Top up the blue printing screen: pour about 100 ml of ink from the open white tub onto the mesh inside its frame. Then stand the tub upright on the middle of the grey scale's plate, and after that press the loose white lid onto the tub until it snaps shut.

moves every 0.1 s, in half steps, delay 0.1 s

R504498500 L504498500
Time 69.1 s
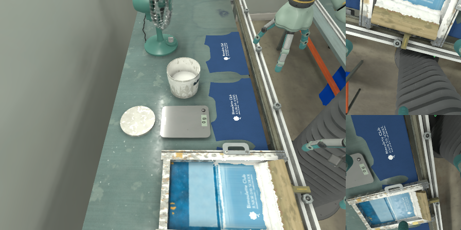C555 R577609382500600500568500427142t500418647i571541647m429541647e597550450 L593626291500600500432500573142t500582647i571459647m429459647e650574250

Rt500498499i502501499m498501499
Rt500490495i509505495m491505495
Rt500481488i518510489m482510489
Rt500477483i521512484m479512484
Rt500481485i517510486m483510486
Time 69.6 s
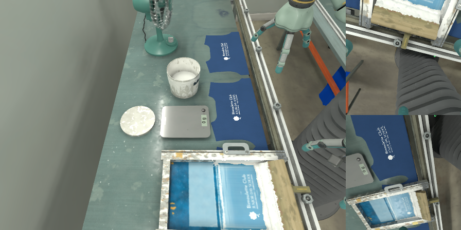C555 R577609382500600500568500427142t500400636i586549638m414549638e597550450 L593627291500600500432500573142t500582647i571459647m429459647e650574250

Rt500491491
hold
hold
hold
Re485514501
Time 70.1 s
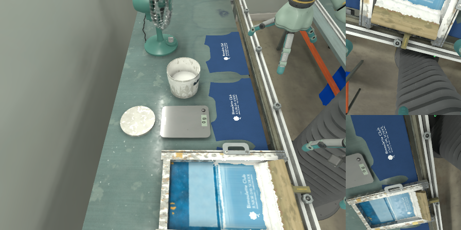C555 R577609382500600500568500427142t500392627i596555629m404555629e596550450 L593627291500600500432500573142t500582647i571459647m429459647e650574250

Re467538502
Re452558503
R502498501e444570500 L502498501
Re446568496
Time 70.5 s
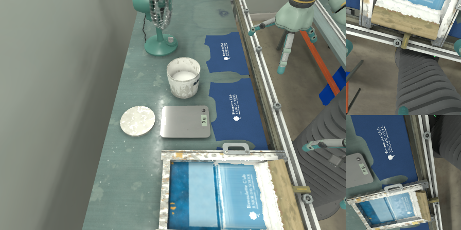C555 R577609382500600500568500427142t500392627i596555629m404555629e591558451 L593627291500600500432500573142t500582647i571459647m429459647e650574250

Re449564493
Re454558491
Re465544491
hold
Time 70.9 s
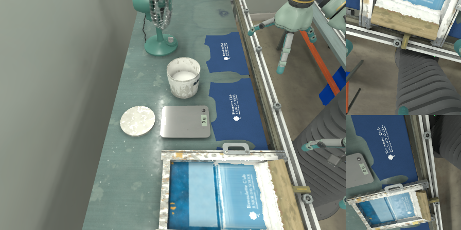C555 R577609382500600500568500427142t500392627i596555629m404555629e583568450 L593627291500600500432500573142t500582647i571459647m429459647e650574250

hold
R504496501
hold
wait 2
R489506506500496500500t500506505i494497504m506497504
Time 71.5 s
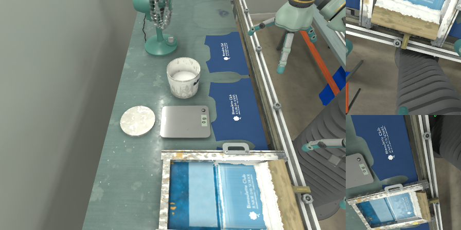C555 R577609382500600500568500427142t500392627i596555629m404555629e582569450 L593627291500600500432500573142t500582647i571459647m429459647e650574250

R472514517500494500500i490494507m510494507
R447526531500488500500t500506505
R428536543499484502500t500504504i496498502m504498502
R414542550499480502500t500501501i501501499m499501499
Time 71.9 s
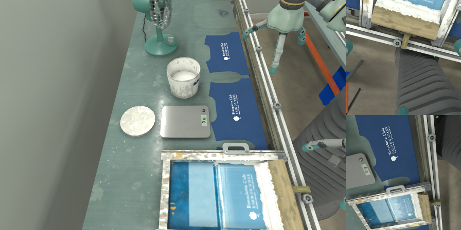C555 R569612386500600500572500431142t500399633i586550635m414550635e582576452 L593627291500600500432500573142t500582647i571459647m429459647e650574250

R406546554501480503500t500505503i493496504m507496504
R403548557502480501500t500501501i498498502m502498502
R400550560502478501500t500505503i492495505m508495505
R397552561501478503500t500499500i503501498m497501498
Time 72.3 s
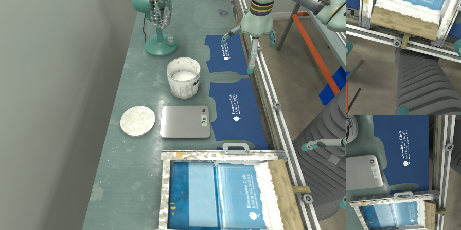C555 R553621395501600499580499440142t500402636i583547638m417547638e583583455 L593627291500600500432500573142t500582647i571459647m429459647e650574250

R395552562501476503500t500499500i503502498m497502498
R394554564501478503500
R392554563501478503500
R392554563501478503500
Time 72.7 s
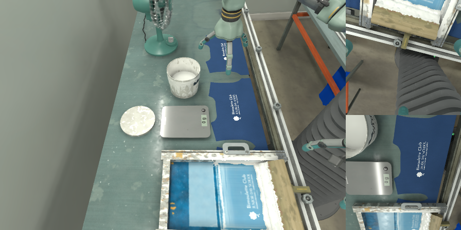C555 R535630406501600500587499451142t500401635i585549636m415549636e584583456 L593627291500600500432500573142t500582647i571459647m429459647e650574250

R393552562501478503500
R403546557501478503500e457560468
R413542552501480503500e457590466
R421540549500482504500e452612458
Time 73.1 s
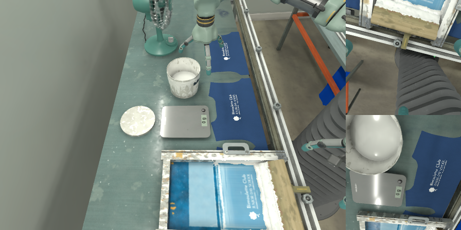C555 R518638416501600500593499462142t500401635i585549636m415549636e577591451 L593627291500600500432500573142t500582647i571459647m429459647e650574250

R424540548499484502500e452606447
R427540545499484502500e452578441
R439532536502486501500e460546444
R454522525502488501500e469520454
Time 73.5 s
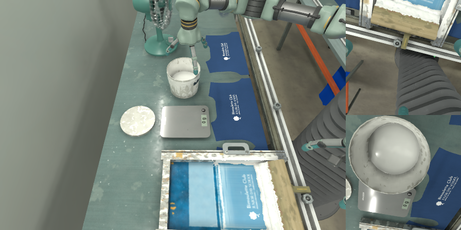C555 R505646423501600499596499471142t500401635i585549636m415549636e570604443 L593626291500600500432500573142t500582647i571459647m429459647e650574250

R475510514
hold
R501498503501500503500
hold
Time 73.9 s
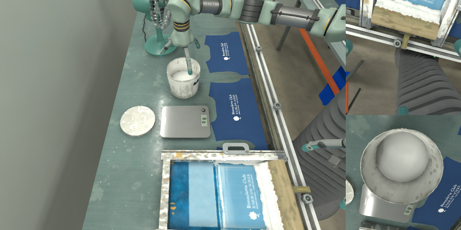C555 R501647425501600500597499474142t500401635i585549636m415549636e568605440 L593627291500600500432500573142t500582647i571459647m429459647e650574250

hold
hold
R504510500t500502501i498499501m502499501
R503524499t500509505i490494506m510494506e497504497
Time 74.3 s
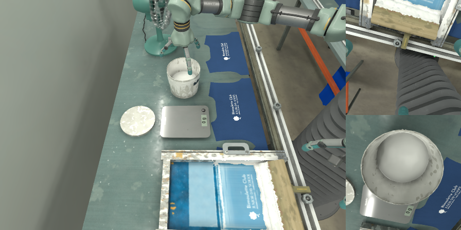C555 R501648425500600500597500474142t500401636i585549636m415549636e568605440 L593627291500600500432500573142t500582647i571459647m429459647e650574250

R501542498t500505503i497498502m503498502e497506497
R500552500t500506503i493496504m507496504
R502556501t500514506i481489508m519489508
R504556501t500500501i499500501m501500501
